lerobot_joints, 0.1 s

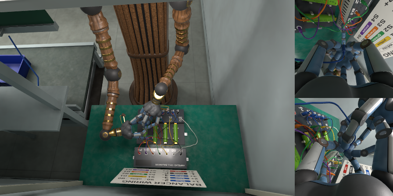R joints -17 25 29 56 60 -110 -50, 623 29 230, -27 94 -20, 78 34 53, 4, tips 0 -11 161, 116 0 177, 1 13 162, -116 0 177. L joints -40 -11 20 118 12 -61 -101, 612 28 249, 63 -38 -68, 53 85 1, 34, tips 0 27 179, 27 0 179, 0 -27 179, -26 0 179. Torso joints 623. Base. Camera 931 175 1466, -39 -11 -92, -4 99 -10
{"right_j1.pos": -17.0, "right_j2.pos": 25.5, "right_j3.pos": 29.3, "right_j4.pos": 55.7, "right_j5.pos": 60.4, "right_j6.pos": -109.8, "right_j7.pos": -49.8, "right_grip.pos": 2, "right_thumb_x.pos": 0.0, "right_thumb_y.pos": -11.0, "right_thumb_z.pos": 161.5, "right_index_x.pos": 116.0, "right_index_y.pos": -0.1, "right_index_z.pos": 177.1, "right_middle_x.pos": 1.0, "right_middle_y.pos": 12.6, "right_middle_z.pos": 161.6, "right_ring_x.pos": -116.4, "right_ring_y.pos": 0.1, "right_ring_z.pos": 176.7, "left_j1.pos": -39.8, "left_j2.pos": -11.1, "left_j3.pos": 19.8, "left_j4.pos": 118.4, "left_j5.pos": 12.1, "left_j6.pos": -60.9, "left_j7.pos": -101.5, "left_grip.pos": 17, "left_thumb_x.pos": 0.0, "left_thumb_y.pos": 26.8, "left_thumb_z.pos": 179.1, "left_index_x.pos": 26.6, "left_index_y.pos": -0.4, "left_index_z.pos": 178.6, "left_middle_x.pos": 0.2, "left_middle_y.pos": -26.7, "left_middle_z.pos": 178.9, "left_ring_x.pos": -26.1, "left_ring_y.pos": 0.1, "left_ring_z.pos": 178.6, "t1.pos": 623.0, "forward.pos": 0.0, "left.pos": 0.0, "turn_left.pos": 0.0}

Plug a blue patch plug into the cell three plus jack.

{"right_j1.pos": -17.0, "right_j2.pos": 25.5, "right_j3.pos": 29.3, "right_j4.pos": 55.7, "right_j5.pos": 60.4, "right_j6.pos": -109.9, "right_j7.pos": -49.8, "right_grip.pos": 0, "right_thumb_x.pos": 0.0, "right_thumb_y.pos": -1.1, "right_thumb_z.pos": 152.7, "right_index_x.pos": 116.6, "right_index_y.pos": -0.1, "right_index_z.pos": 176.8, "right_middle_x.pos": 0.1, "right_middle_y.pos": -4.5, "right_middle_z.pos": 147.5, "right_ring_x.pos": -116.5, "right_ring_y.pos": -0.2, "right_ring_z.pos": 176.2, "left_j1.pos": -39.8, "left_j2.pos": -11.1, "left_j3.pos": 19.8, "left_j4.pos": 118.4, "left_j5.pos": 12.1, "left_j6.pos": -60.9, "left_j7.pos": -101.5, "left_grip.pos": 12, "left_thumb_x.pos": 0.0, "left_thumb_y.pos": 20.9, "left_thumb_z.pos": 179.1, "left_index_x.pos": 22.6, "left_index_y.pos": -0.4, "left_index_z.pos": 178.6, "left_middle_x.pos": 0.2, "left_middle_y.pos": -21.7, "left_middle_z.pos": 178.9, "left_ring_x.pos": -22.1, "left_ring_y.pos": 0.1, "left_ring_z.pos": 178.6, "t1.pos": 623.0, "forward.pos": 0.0, "left.pos": 0.0, "turn_left.pos": 0.0}
